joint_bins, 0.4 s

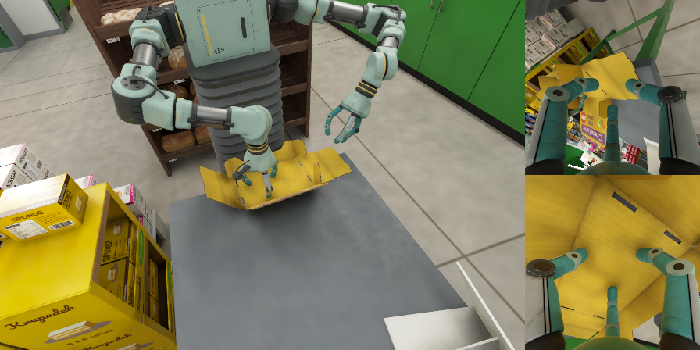R joints 85 15 -108 93 -120 85 53, 471 -32 17, -1 0 -100, -100 -3 1, 76, tips 0 -46 147, 40 23 147, -39 23 147. L joints 47 68 -60 115 -104 70 108, 416 246 72, 11 -56 -82, 3 83 -56, 44, tips 0 30 147, 26 -15 147, -26 -15 147. Torso joints 363. Base. Camera 1012 -132 640, -67 13 -73, 29 95 -10

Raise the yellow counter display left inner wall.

128 128 128 128 128 128 128 151 128 128 128 128 128 128 128 128 128 114 119 123 122 117 113 133 79 128 128 128 128 128 128 128 128 128 128 128 128 128
